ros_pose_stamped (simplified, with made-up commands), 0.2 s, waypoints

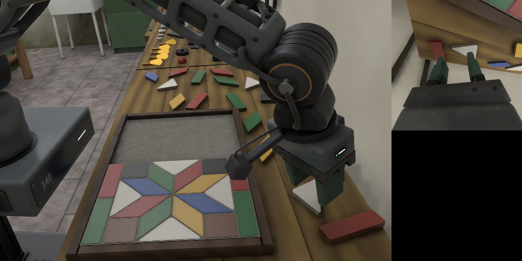R 650 -136 53, 23 14 -96, -59 81 -2, 42. Camera 541 -528 365, -12 86 -50, 99 10 -6
pose: {position: {x: 0.6501, y: -0.1363, z: 0.0531}, orientation: {x: -0.308, y: 0.942, z: 0.031, w: 0.131}}
gripper: {position: 0.0421}

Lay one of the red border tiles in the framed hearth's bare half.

pose: {position: {x: 0.6895, y: -0.1542, z: 0.0458}, orientation: {x: -0.239, y: 0.957, z: 0.034, w: 0.161}}
